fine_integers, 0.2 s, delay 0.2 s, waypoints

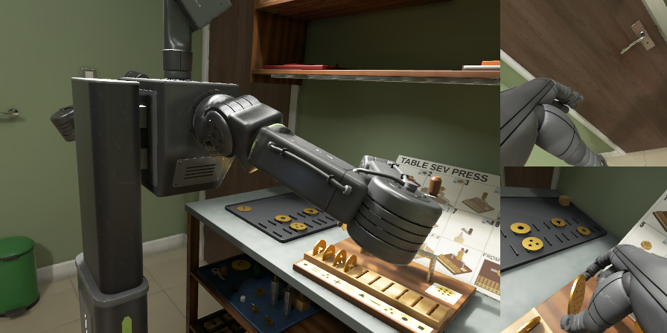R 421 -219 974, -13 32 -94, 90 44 3, 33, tips 12 8 104, 13 70 105, 6 38 53, -8 35 47, -18 35 43. L 294 608 1157, 31 14 -94, -85 -40 -34, 81, tips 13 10 103, 18 -89 104, 3 -90 105, -11 -90 102, -24 -88 86. Base. Camera -286 -712 1304, 60 76 -24, 80 -60 6
42109,-21880,97400,-14950,-24203,-3015,3284,1231,817,10445,1291,6957,10538,554,3765,5345,-832,3525,4742,-1838,3487,4324,29379,60801,115727,-23927,15271,-2693,8060,1265,1035,10330,1774,-8905,10425,333,-8955,10524,-1054,-9011,10210,-2366,-8789,8574,0,0,0

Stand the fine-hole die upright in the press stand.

39458,-27724,97538,-16187,-20937,-5092,1891,1342,1933,10363,1369,5796,10445,556,3772,5345,-838,3537,4718,-1814,3488,4326,29277,60752,115778,-23936,15267,-2682,8060,1265,1035,10330,1774,-8905,10425,333,-8955,10524,-1054,-9011,10210,-2366,-8789,8573,3,-17,1
